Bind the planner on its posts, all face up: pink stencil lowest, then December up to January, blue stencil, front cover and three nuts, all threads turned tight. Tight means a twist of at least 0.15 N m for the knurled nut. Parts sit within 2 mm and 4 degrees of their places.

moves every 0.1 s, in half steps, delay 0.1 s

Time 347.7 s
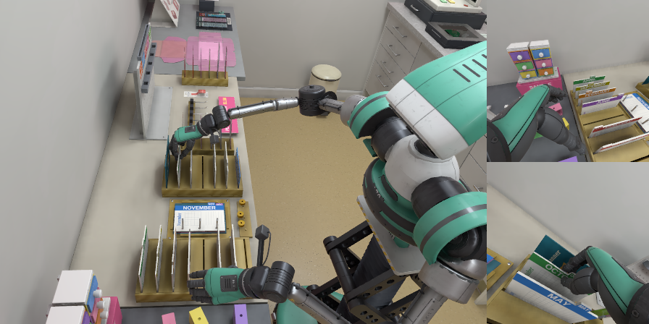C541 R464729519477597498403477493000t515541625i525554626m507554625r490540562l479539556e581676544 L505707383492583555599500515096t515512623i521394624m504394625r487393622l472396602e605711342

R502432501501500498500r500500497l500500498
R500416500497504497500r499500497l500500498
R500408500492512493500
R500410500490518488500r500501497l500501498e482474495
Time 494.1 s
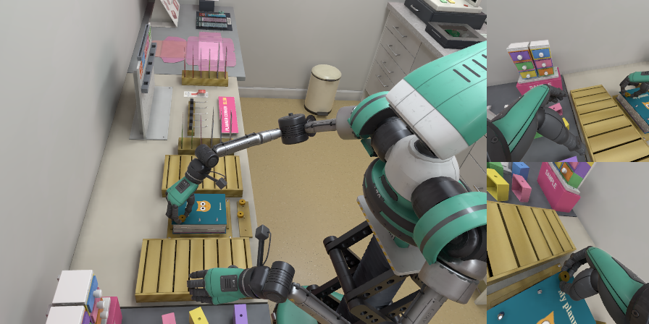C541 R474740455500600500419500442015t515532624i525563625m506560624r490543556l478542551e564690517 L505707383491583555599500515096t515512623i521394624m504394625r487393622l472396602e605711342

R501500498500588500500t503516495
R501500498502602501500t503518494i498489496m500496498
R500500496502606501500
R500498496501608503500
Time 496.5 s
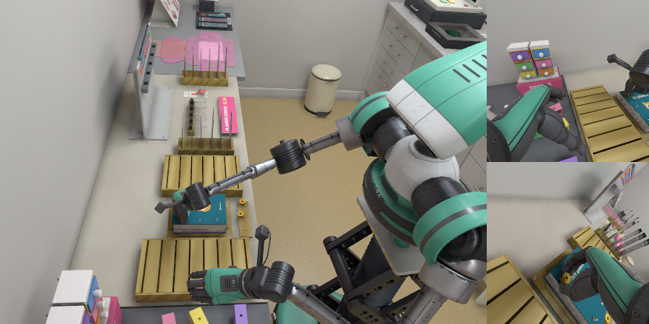C541 R474740454500600500451500587021t514529625i524564625m505564626r490543556l478542551e556692484 L505707383492583555599500515096t515512623i521394624m504394625r487393622l472396602e605711342

R504500501500392500500m501506499r500499503l500499503e528512613
R503500503498390499500t501497500m501503500r500498506l501498506
R501500503499390497500i500501500r500499503
R501498503498390499500r500500502l500500503
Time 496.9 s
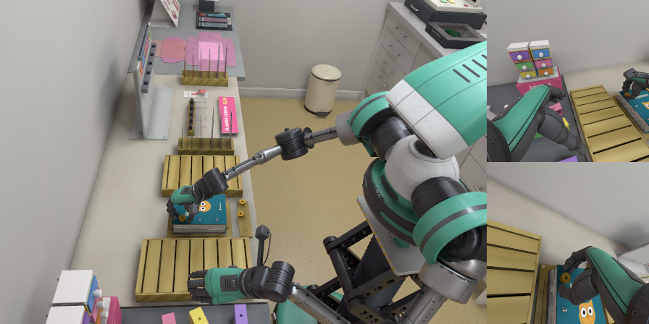C541 R475740455501600501401500516032t515523624i524569625m506571625r490541561l478540556e563695510 L505707383492583555599500515096t515512623i521394624m504394625r487393622l472396602e605711342

R500498500498390499500t500501500m500499500r500499505l500500503e505468553
R499498502498396499500t500504499r500499504e491456535
R496496505496406499500t500501500i500501500
R496498505496410499500t500504500i500496500m500495500r500500501
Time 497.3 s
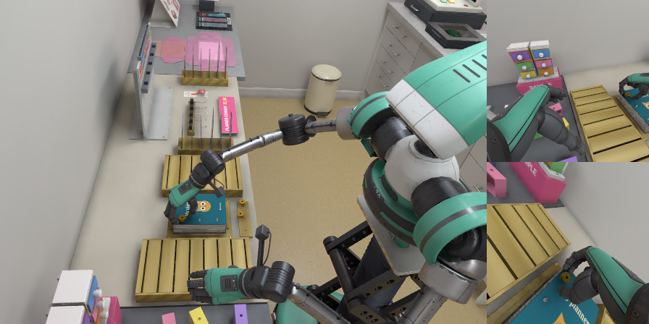C541 R475740455500600502420501441030t515525624i524570625m506570625r490540565l478539559e562688518 L505707383491583555599500515096t515512623i521394624m504394625r487393622l472396602e605711342

R496498500498410499500
R496498500498414499500t500504500m500495500
R498498499497450501500t500503500i500496500m500495500
R501500498499496502500t500503500i500501500m500495500
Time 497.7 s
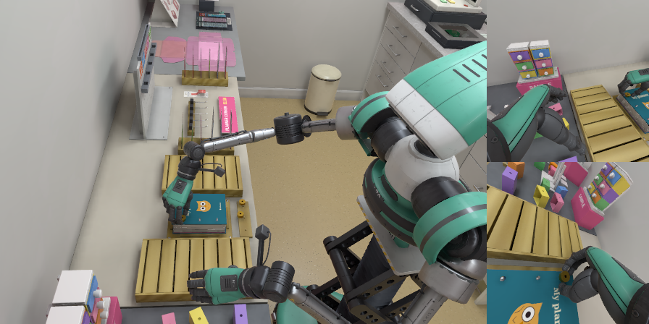C541 R474740455500600500469500405022t515529624i524566625m506564625r490540566l478539559e556685508 L505707383491583555599500515096t515512623i521394624m504394625r487393622l472396602e605711342

R502500501500540500500t500503500m500495500
R504500501500572500500t500499500m500495500
R504500500500586500500t501504499i500497500m500498499e534520545
R503500497500590500500t501510497i499493499m500495497r500500497l501500498
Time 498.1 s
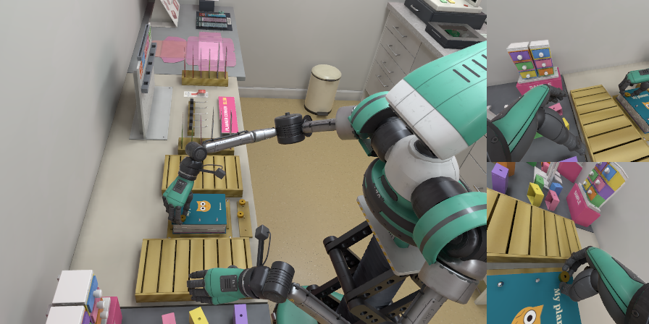C541 R474740455500600500438500421020t515529624i524567625m506561626r490540566l478539559e562688516 L505707383492583555599500515096t515512623i521394624m504394625r487393622l472396602e605711342

R503500497502594501500t502516495i499491498m499492495
R501500496501594503500r500500497l501501497
R501500496501594503500t502516495i499493498m499491496r500500497
R499498497501596503500l501500498
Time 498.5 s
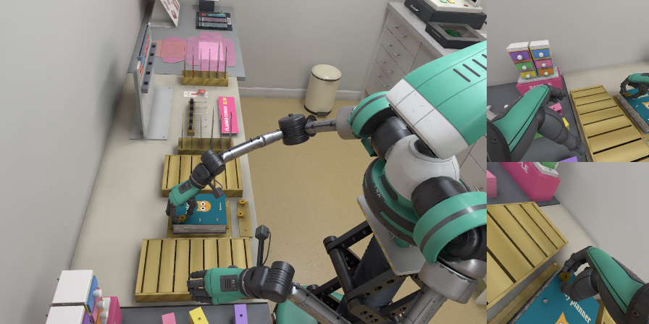C541 R475740455501600500402501479016t515531624i524563625m506561625r490540563l479540557e564692515 L505707383492583555599500515096t515512623i521394624m504394625r487393622l472396602e605711342

R497498497501596503500m500492497r500500497l500500498
R497498497502596501500l500500498
R499498497502596501500r500501497l500500498
R497498497502596501500t503514496i499495499r500500498
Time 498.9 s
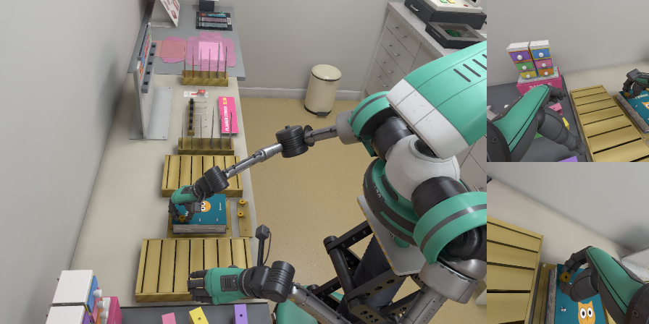C541 R475740455501600499412501548016t514531624i524562625m506561625r490540560l479540554e560695499 L505707383491583555599500515096t515512623i521394624m504394625r487393622l472396602e605711342

R497496497502596501500t501506499i500498500m500497499r500500499
R496496499502594501500t501500500i500501500m500500499r500500501l500500501
R497498497502562501500t501499500m500501500
R499498497502514501500t501499500i500503500m500502500
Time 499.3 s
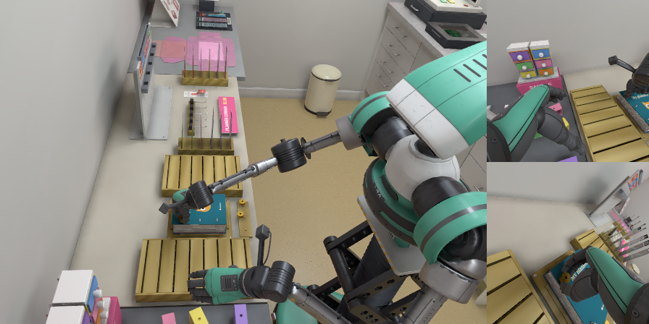C541 R475740454501600499462501592018t513529624i524563625m506562625r490540559l478540554e555690478 L505707383491583555599500515096t515512623i521394624m504394625r487393622l472396602e605711342

R500496500502462501500t501498500i500503500m500501500r500500501e505516549
R502496501500420500500t500496500i500504500m500502499
R504498501501400498500t501496500i500504500m500506499r500500502l500500502
R504500501501396498500r500501503l501499503
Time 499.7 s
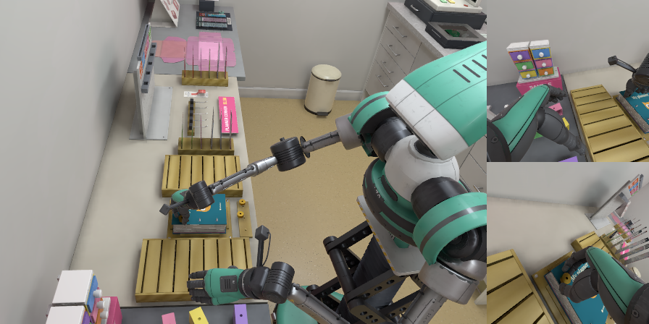C541 R475740454500600500431500573024t514526624i524566625m506565625r490540560l478540555e558694494 L505707383492583555599500515096t515512623i521394624m504394625r487393622l472396602e605711342

R502500501498394499500t501498500i500503500r500500504e527500602
R501500503498394499500r500501503l501499503
R500498504498394499500r500500502l500500502
R499498504498394499500r500500502
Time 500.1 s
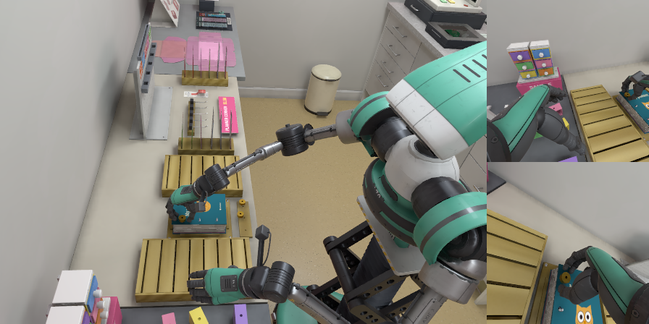C541 R475740454501600501400501502031t515524624i524570625m506570625r490541564l479539558e563693513 L505707383491583555599500515096t515512623i521394624m504394625r487393622l472396602e605711342

R497498503498398499500l500500501e499468536
R497498503498406499500
R495496502497412501500i500501500m501501500
R495496502497410501500t501504499i500499500m500499500l500500499
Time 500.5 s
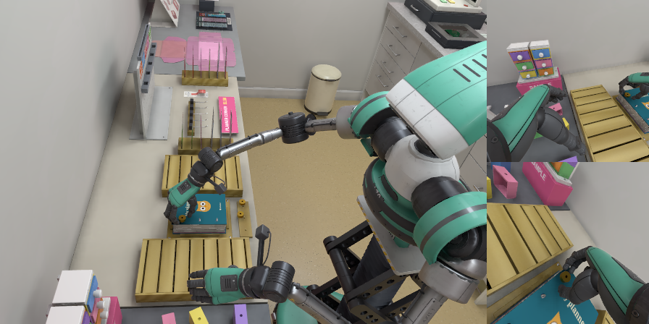C541 R475740455500600502425501434031t515524624i524570625m506570625r490540566l479539560e562688517 L505707383491583555599500515096t515512623i521394624m504394625r487393622l472396602e605711342

R495498502498412499500t500502500i500500501l501500500
R497498501498424499500t500504501i500497501m500496501l501500500
R498498499498436499500t500502501i500496501m500496501
R498498499500442500500t500504500i500494499m500496500
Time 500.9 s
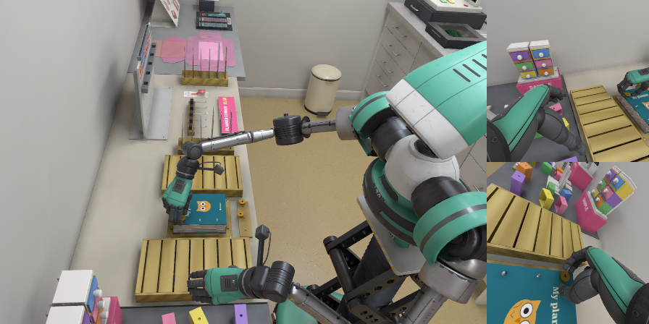C541 R474740455500600500476500403027t515527624i524569626m506568625r490540566l479539559e555684504 L505707383492583555599500515096t515512623i521394624m504394625r487393622l472396602e605711342

R498500499500450500500t500505500i500493500m500494500
R500500500500472500500t500505500i500498500m500495500
Rt500504500m500495500
R500500504502500501500t500499499m500494499
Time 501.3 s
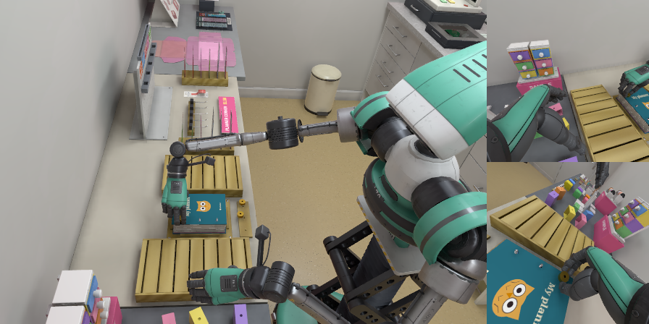C541 R474740455500600499504499400018t515530625i524565626m506562626r490540566l479539559e550677493 L505707383492583555599500515096t515512623i521394624m504394625r487393622l472396602e605711342

Rt500503499i500496499m500499499
Rt501510497i499492498m500496498r500500499l500500499
Rt501517495i499490497m500493496r500500497l500500497
R499500502500516500500t502519494i498489496m500491496
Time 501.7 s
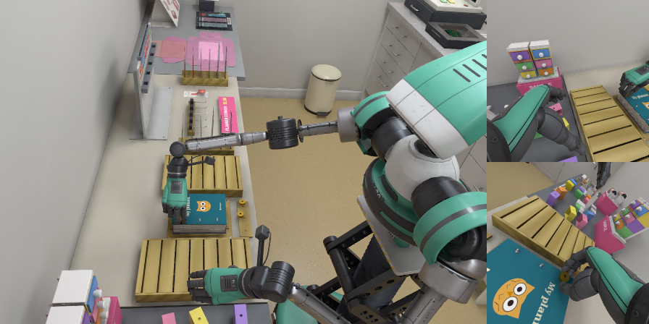C541 R474740455500600500504500400017t515531624i524564626m506561625r490540566l479539559e550678493 L505707383491583555599500515096t515512623i521394624m504394625r487393622l472396602e605711342

R502500501500538500500t502517495i498489497r500500497l501500497
R504500501500552500500m499493497r500500497l501500497
R504500501500558500500e534528575
R503500499500570500500t503517495r499500497l500500498
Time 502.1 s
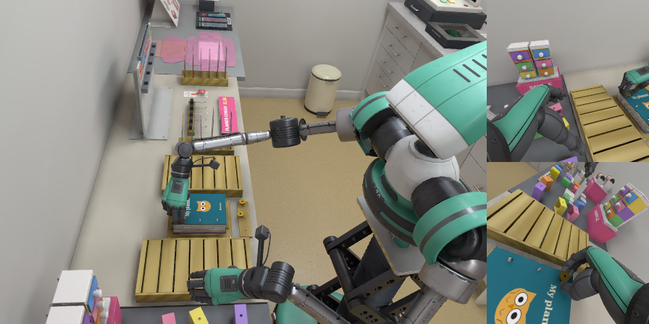C541 R474740455500600501475501403015t514532624i524564626m506560625r491540561l480539555e556685508 L505707383492583555599500515096t515512623i521394624m504394625r487393622l472396602e605711342

R505502498500584500500
R506502496499592502500r500501497l500501498e542538537
R504502495499596502500e539558500
R501500496499600502500
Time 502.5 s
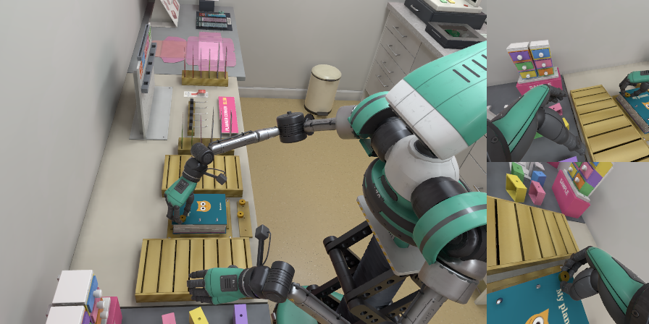C541 R475740455500600500423500437014t514532624i524564626m505560625r490541558l479540553e565693516 L505707383492583555599500515096t515512623i521394624m504394625r487393622l472396602e605711342

R500502496502606501500t504517495r499501498l500501499
R500502496502608501500
R498500495502610501500
R497500497502610501500t505518494m501495498r500502499l500501499
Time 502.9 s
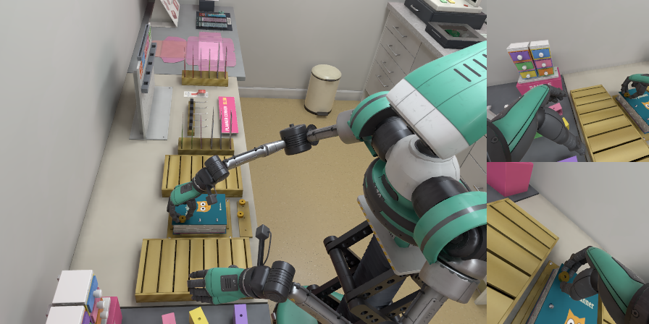C541 R475740455501600499401501510014t513532624i524563626m505559624r490542557l479541551e564698506 L505707383491583555599500515096t515512623i521394624m504394625r487393622l472396602e605711342

R497500497502610501500
R495500496502610501500t503511497i499494498m500497499r500501500
R494500498502608501500t501503500i500499500m499499500r500499500l500499501
R494500498502590501500t501500500i500502500m499501500
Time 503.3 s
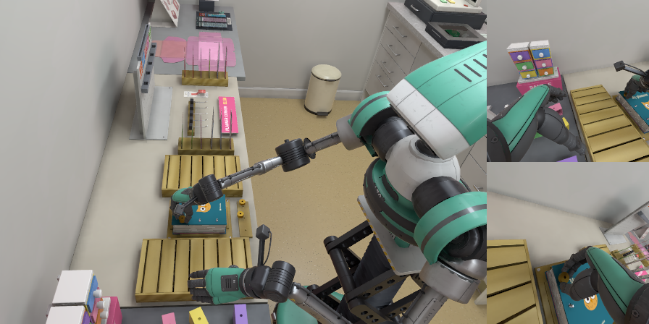C541 R475740454500600499440501580016t512530625i523562625m506559625r490543556l478542551e559695483 L505707383491583555599500515096t515512623i521394624m504394625r487393622l472396602e605711342

R497500497503542499500t502500500i500503501m500502500r500499500
R501498498503490499500t502500499i500504500m500502499
R502498501501440498500t501499499i500504500m500502499
R503498503501408498500t502494500i500507500m500507500r500499502l501500502e524540601
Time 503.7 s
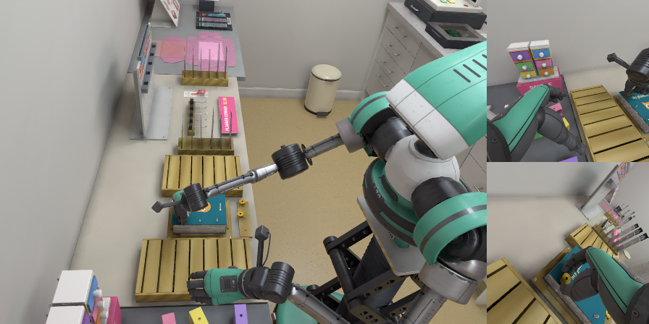C541 R474740454500600500454500589021t513528625i523565626m505563625r490542556l478541552e558695482 L505707383492583555599500515096t515512623i521394624m504394625r487393622l472396602e605711342

R503498503501396498500t502494500i500505500m501508501r500499504l501498503
R504500501501394498500m501505501l501499505
R503500499500392500500t501499500r500499506l500499503
R502500501498392499500t500501500l500500502e519488584
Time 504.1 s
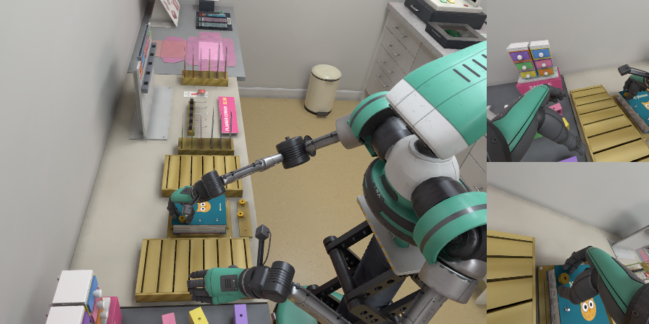C541 R475740454500600501405500532033t515522625i523570626m506570625r490541560l479539555e565700504 L505707383492583555599500515096t515512623i521394624m504394625r487393622l472396602e605711342

R499500502499394497500r500500504l500500502
R499498504498396499500r500500502
R499498504498398499500t500501500r500500502l501500502
R497498503498402499500t500501500i500499500l501500502e477464509
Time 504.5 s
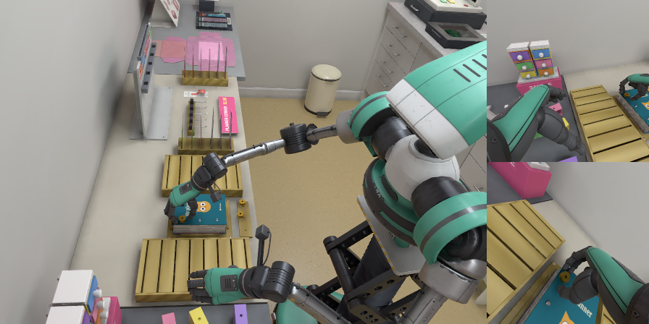C541 R475740455500600501411501455032t515523625i523570626m506570625r490540565l478539558e565694515 L505707383491583555599500515096t515512623i521394624m504394625r487393622l472396602e605711342

R495498502498404499500t500506499i500497499m500497499r500501500
R494496504498404499500t500502500i500498500m500498500r500501500l500500501
R496496500496416499500t500505500i500495500m500495500
R496498499498434499500t500504500i500501500
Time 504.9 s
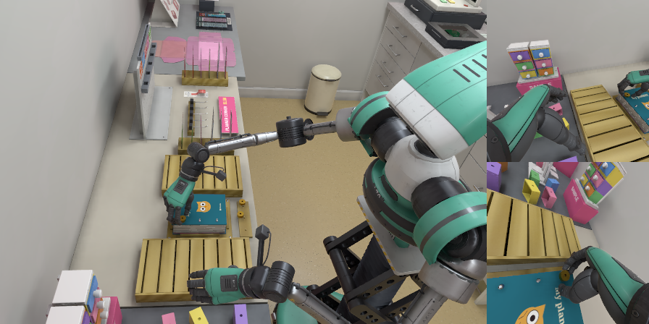C541 R474740455500600501462501407027t515526624i524568625m506568625r490541566l479539560e557687507 L505707383491583555599500515096t515512623i521394624m504394625r487393622l472396602e605711342

R498500499500442500500i500501500m500495500
R500498500500450500500t500504500m500495500
R500498500499476502500t500504500m500495500
R502500501500506500500m500501500
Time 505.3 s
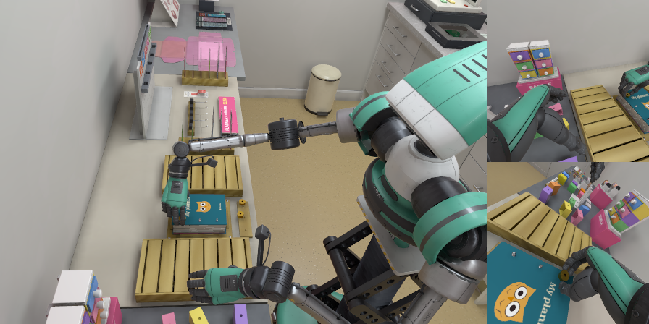C541 R474740454500600500501500400020t515531624i524569626m506562626r490541566l479539560e551680494 L505707383491583555599500515096t515512623i521394624m504394625r487393622l472396602e605711342

R503502503502538501500t500502499i500498499m500499499
R503502503502562501500t501507498i500495499m500496498r500500498l500500498e541544584
R504500501500574500500t501512496i499493498m500492497r500500497
R504500500498582499500t502515495i499492498m500491496l501500497
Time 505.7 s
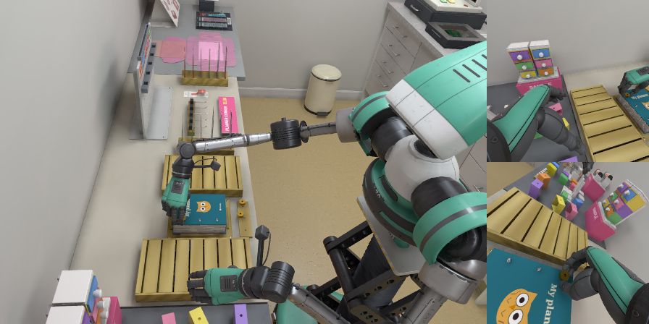C541 R474740455500600501469501405016t515533624i524567625m506562625r490541565l479539559e558688509 L505707383492583555599500515096t515512623i521394624m504394625r487393622l472396602e605711342

R505500498499590502500r500500497
R503498497499592502500m499492497r500500497l501501497e531524531
R501498496499592502500
R501498496499596502500r500500497l500500498
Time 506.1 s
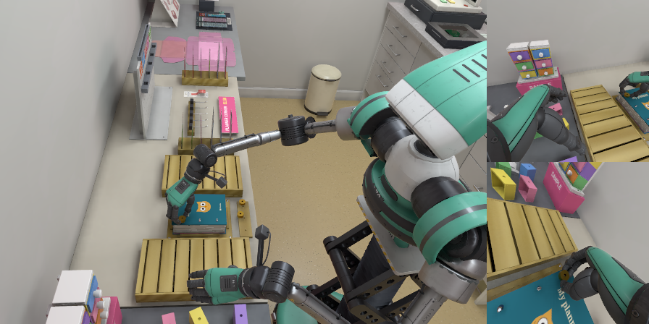C541 R475740455501600501417501444014t515534624i524566625m506560625r490541561l479540555e565693516 L505707383492583555599500515096t515512623i521394624m504394625r487393622l472396602e605711342

R500498494499602502500l500500498
R498498495501606503500m500494498r500501497l500500498
R496498494501608503500
R496498494501608503500t503515495r499501498l500501498
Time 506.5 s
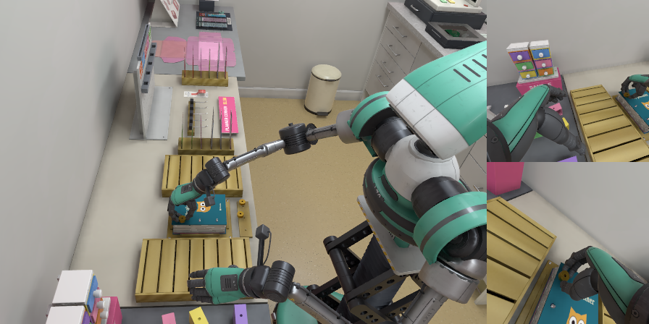C541 R475740455501600500400501507014t514533624i524565624m506559625r490541559l479540553e564697510 L505707383491583555599500515096t515512623i521394624m504394625r487393622l472396602e605711342

R495498496502606501500e468490398
R493498497502606501500
R492496499502604501500t505516495i499496499r500501499l500501499
R493496497502584501500
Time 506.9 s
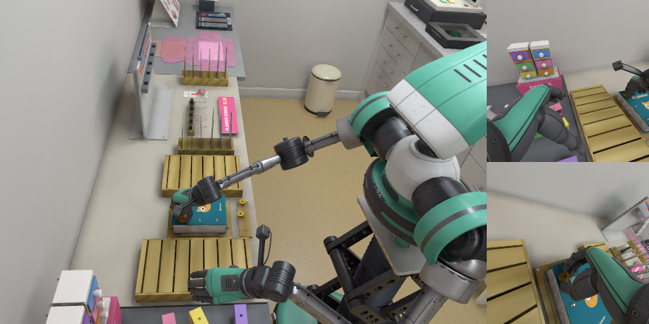C541 R475740454501600499443501582014t512532624i523563624m506559625r490542557l478541551e557694483 L505707383491583555599500515096t515512623i521394624m504394625r487393622l472396602e605711342

R494498498502544501500
Rt508518494r500501499
hold
hold
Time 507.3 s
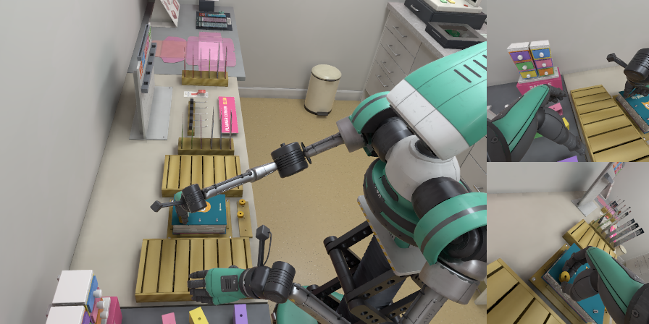C541 R476740454501600500469501595014t512532624i523564624m506560625r490543556l478542551e555690476 L505707383491583555599500515096t515512623i521394624m504394625r487393622l472396602e605711342

R497500501500500500500t507516495m500494497
hold
hold
R496500500
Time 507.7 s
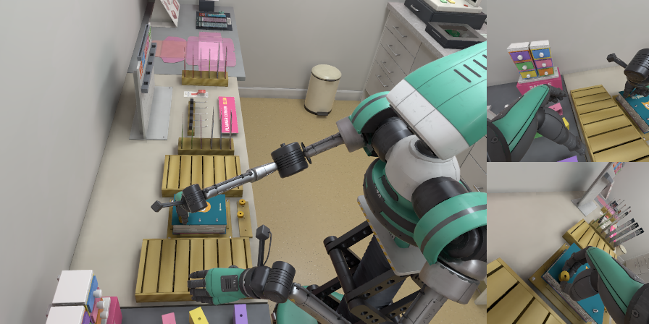C541 R476740454501600499469501595014t514533624i523565624m506559625r490543556l478542551e556690476 L505707383491583555599500515096t515512623i521394624m504394625r487393622l472396602e605711342

R496500500500498500500t504511497i500497499m500496498
R493498502502494501500t501503500i500499500m500499500
R491496501502488501500t500499500i500501500m500501500
R493496502499486502500t500499500i500502500m500502500
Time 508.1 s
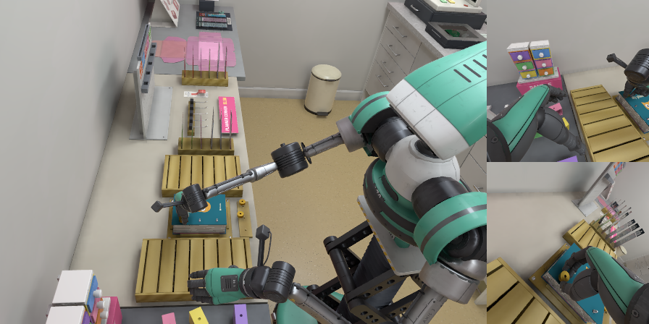C541 R476740454501600500466500594016t513531624i523565624m506560625r490543556l478542551e556691477 L505707383491583555599500515096t515512623i521394624m504394625r487393622l472396602e605711342

R496498500499472502500t501499499i500503500m500502499
R498498499500436500500t501499499i500503500m500502499
R500498500501406498500t502496499i500505500m500508500r500499502l500499501
R501500503501394498500t502494500m501509500r500498506l501498505e528522611
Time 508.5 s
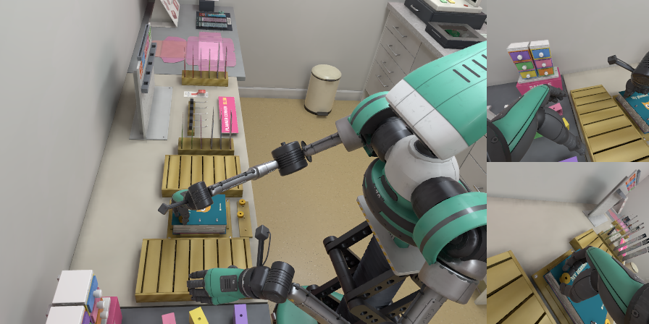C541 R475740454500600500436500577023t514528624i523568624m505563624r490543556l478542551e559697491 L505707383492583555599500515096t515512623i521394624m504394625r487393622l472396602e605711342

R503500503500390500500i500502501m501507501r500499504l500499504
R503500503498390499500t500498501i500499501m501502501r500497504l501498504
R499500502498392499500r500499505l500499504
R499498502498394499500m500499500l501499504
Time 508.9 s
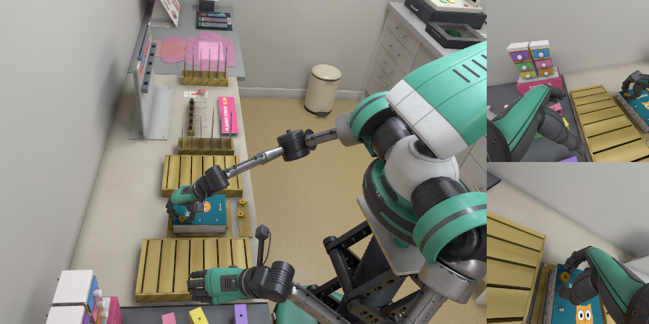C541 R475740454501600501400501506033t515523624i523570625m507571625r490540561l478539556e565697511 L505707383491583555599500515096t515512623i521394624m504394625r487393622l472396602e605711342

R499498502498396499500t500501500r500501504l500500503e498466544
R497498503498400499500t501506499i500497499m500497499r500500501
R496498505498404499500t500503500i501497500m500497500r500500501
R495498502498406499500t500504500i501496500m500495500
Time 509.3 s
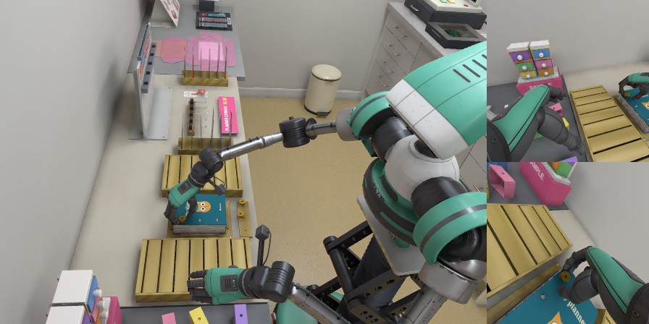C541 R475740455500600502419501442030t515524624i523569625m507570625r490540565l478539559e564692516 L505707383491583555599500515096t515512623i521394624m504394625r487393622l472396602e605711342

R493498502498406499500t500503500i500497500m500496500
R496498499498430499500t500504500i500501500m500495500
R501498498497476501500t500504500m500495500
R504500501499524502500t500503500i500502500m500495500
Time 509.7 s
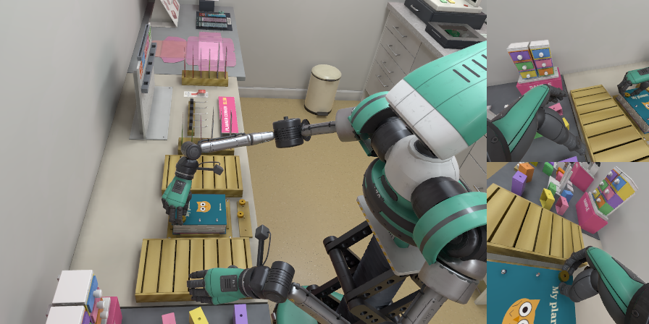C541 R474740454500600500471501404021t515529624i524567625m507564625r490540566l478539559e557687507 L505707383492583555599500515096t515512623i521394624m504394625r487393622l472396602e605711342

R503500503500566500500t500499500m500495500
R504500501500586500500t500502499i499498499m500498499
R503500499500592500500t501509498i499495499m499495498r500500498l501501499
R503502499500592500500t501515495i499492498m499493496r500500497l501501497
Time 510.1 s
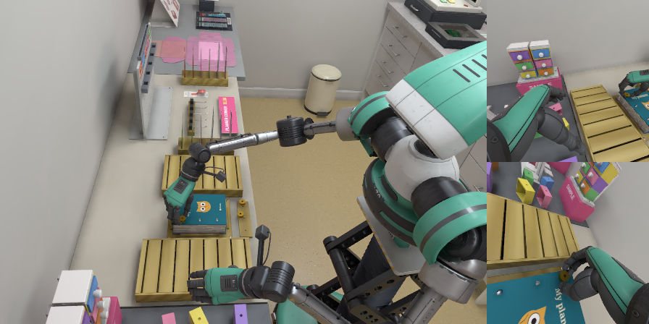C541 R474740455500600501430501429019t515531624i523567625m507562626r490540566l478539559e563691516 L505707383492583555599500515096t515512623i521394624m504394625r487393622l472396602e605711342

R503500497501594503500t502516495i499493498m499492496
R501500496501596503500r500500497l501500497e498516478
R500498496499596502500i499493499r500500497
R498498495499594502500m500494498l500500498
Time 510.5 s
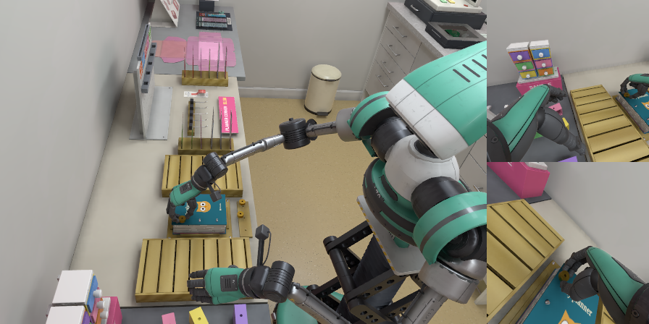C541 R475740455501600500400501492015t514533624i523565624m506560624r490540562l479540556e564695512 L505707383492583555599500515096t515512623i521394624m504394625r487393622l472396602e605711342

R498498495502596501500r500500497l500500498
R498498495502596501500
R495498496502596501500t503516495r500501497l500501498
R495498496502596501500t502509498i500497499m500497499r500500499l500500499e471474397
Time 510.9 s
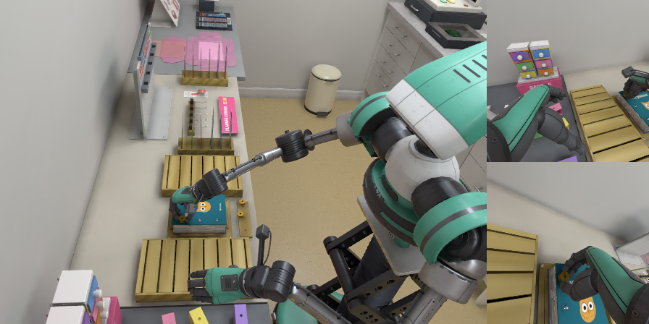C541 R476740454501600499419501559015t513532624i523564625m506559625r490540559l479540554e559696494 L505707383491583555599500515096t515512623i521394624m504394625r487393622l472396602e605711342

R494498498502596501500t501501500i500501500m500499500r500500501l500500501
R494498498502574501500t501500500i500502500m500501500
R497498497502530501500t502500499i500503500m500501499
R498498499502478501500t502499499i500503500m500502499
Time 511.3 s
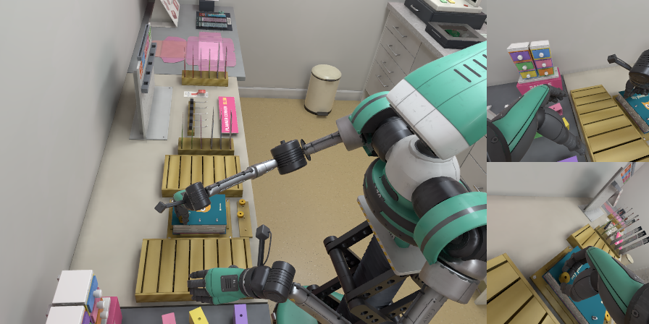C541 R475740454501600499465501594019t512530624i523565625m505562625r491540559l479540554e555690478 L505707383491583555599500515096t515512623i521394624m504394625r487393622l472396602e605711342

R499496502502432501500t502498499i500503500m500502499
R501498503500404500500t502495500i500505500m500507500r500500502l500500502
R501498503500394500500t501495501i500503501m501507501e526518612
R502500501501394498500t501495501
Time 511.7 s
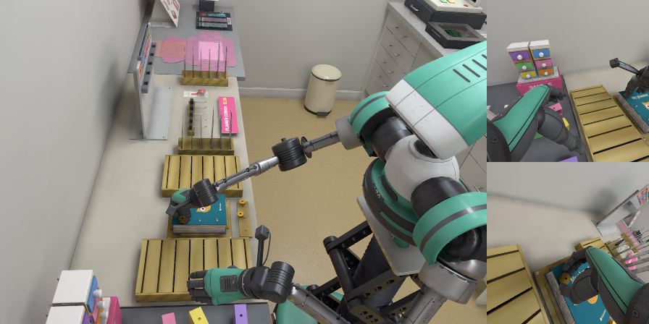C541 R475740454500600500429500570025t514527623i523569625m505565624r491540560l479540554e559695492 L505707383492583555599500515096t515512623i521394624m504394625r487393622l472396602e605711342

R502500501501394498500t500498500r500500502l500500502
R501500503498394499500
R499498504498394499500t500501500r500500502l500500502
R499498504498396499500r500500502l500500502e502468546
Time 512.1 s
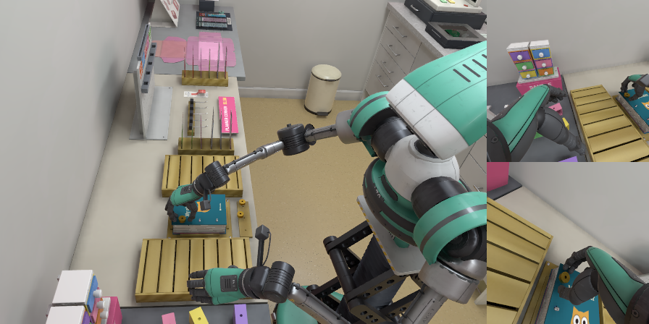C541 R475740454501600501401501488032t515523624i523570626m506570625r491540563l478540557e564694514 L505707383492583555599500515096t515512623i521394624m504394625r487393622l472396602e605711342

R497498503498402499500
R497496503496406499500t500502501i500498500m500499500r499500502l501499501
R497496501496408499500t500504499i500496499m500497499
R496496500497408501500t500502500m500497500
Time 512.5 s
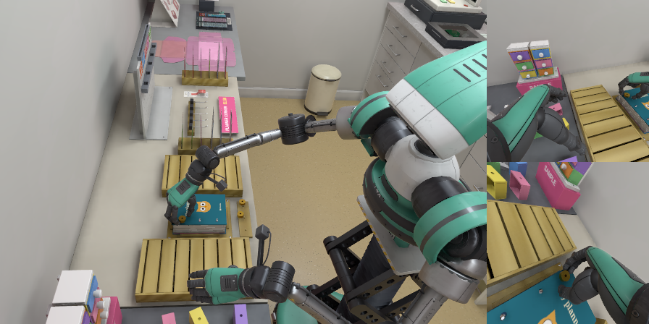C541 R475740455501600501434501425030t515524625i523569626m506570625r490540565l479539559e561688514 L505707383491583555599500515096t515512623i521394624m504394625r487393622l472396602e605711342

R496498500497420501500t500505500i500494500m500495500r500500501
R496498499498434499500i501500500m500496500
R498500499500442500500t500504500i500501500m500495500
R499500502500448500500t500504500m500495500
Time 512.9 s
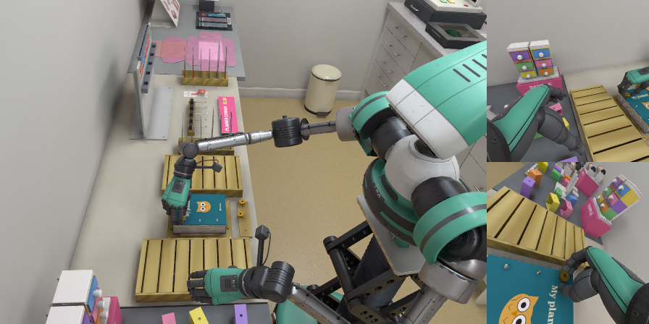C541 R474740455500600500479500402022t515529624i524567626m506565625r490540566l479539559e555684504 L505707383491583555599500515096t515512623i521394624m504394625r487393622l472396602e605711342

R499498502500468500500t500504500m500495500
R502500501t500504500m500501500
Rt500503499i500498500m500498499
R501500503t501510497i500495499m500495498r500501498l500501498
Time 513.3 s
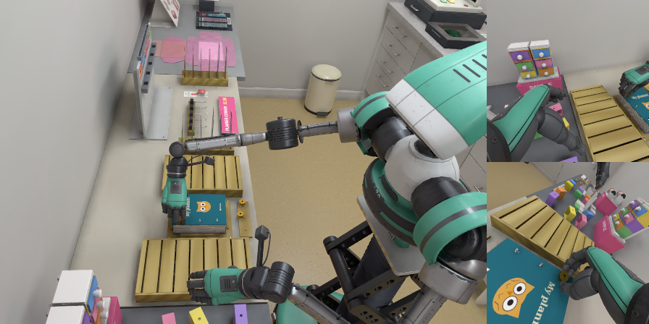C541 R474740455500600500504500400019t515532625i523568625m506563626r490540566l479539559e550678492 L505707383492583555599500515096t515512623i521394624m504394625r487393622l472396602e605711342

Rt502515495i499492498m500490496r500500497l501500497
Rt502515495i499491498r500500497
R500500500502508501500t501511496i499493498m499493497r500500497l501500498
R502500501502530501500t501509497i499495499m499495498r500500497l500500498
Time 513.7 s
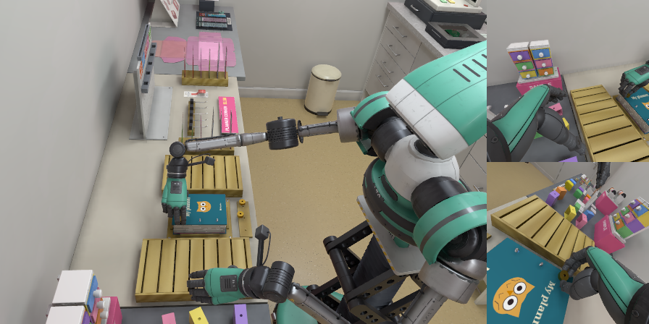C541 R474740455500600500504500400015t515534624i524567625m507561625r490540564l479539557e550678492 L505707383492583555599500515096t515512623i521394624m504394625r487393622l472396602e605711342

R504500501500548500500m500497499r500500497l500500498
R504500501499554502500t502511496i499495498r500500497l500500498e535532577
R502500501500564500500t502512496i499493498m500496498r500501497l500501498
R504502500500580500500t502514496m500495498l500501498e540528564
